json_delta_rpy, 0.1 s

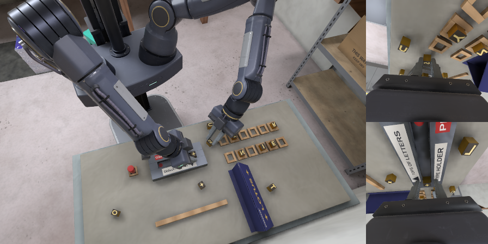R 529 50 59, 11 49 -86, -98 21 0, 36. L 512 150 45, 11 -50 -86, 98 21 0, 20. Base. Camera 726 -86 723, -43 23 -88, 47 88 0

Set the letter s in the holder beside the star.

{"right": {"position": {"x": -0.6, "y": -2.0, "z": 9.8}}, "left": {"position": {"x": -0.8, "y": 0.0, "z": 10.8}, "grip": 0.00}}
